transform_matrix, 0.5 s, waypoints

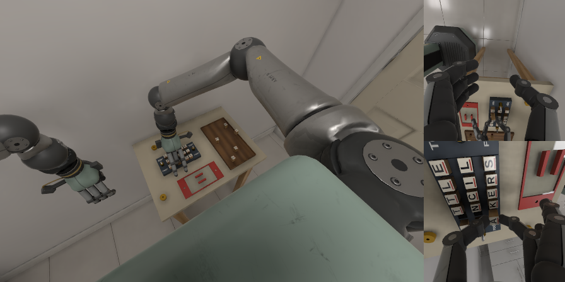R 487 -62 863, -21 15 -97, -98 -2 21, 10, tips 0 -15 144, 23 79 145, 0 13 146, -23 78 145. L 471 200 948, 0 0 -100, 100 0 0, 52, tips 0 35 145, 23 -34 147, 0 -34 147, -23 -34 147. Base. Head -31 56. Camera 117 -37 1501, 48 -29 -83, -52 -85 0
right matrix: -0.016 -0.978 -0.209 0.487 -0.989 -0.015 0.149 -0.062 -0.149 0.209 -0.966 0.863; gripper: 0.010; thumb: 0.000 -0.015 0.144; index: 0.023 0.079 0.145; middle: 0.000 0.013 0.146; ring: -0.023 0.078 0.145
left matrix: 0.004 1.000 -0.004 0.471 1.000 -0.004 0.000 0.200 0.000 -0.004 -1.000 0.948; gripper: 0.052; thumb: 0.000 0.035 0.145; index: 0.023 -0.034 0.147; middle: 0.000 -0.034 0.147; ring: -0.023 -0.034 0.147
base: 0.000 0.000 0.000
head: -0.548 0.972

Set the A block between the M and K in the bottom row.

right matrix: -0.016 -0.978 -0.210 0.485 -0.989 -0.015 0.148 -0.058 -0.148 0.210 -0.966 0.853; gripper: 0.000; thumb: 0.000 -0.004 0.139; index: 0.023 0.078 0.145; middle: 0.000 -0.005 0.138
left matrix: 0.004 1.000 -0.004 0.472 1.000 -0.004 0.001 0.200 0.001 -0.004 -1.000 0.948; gripper: 0.051; index: 0.023 -0.034 0.146; middle: 0.000 -0.034 0.146; ring: -0.023 -0.034 0.146
base: 0.000 -0.001 0.000
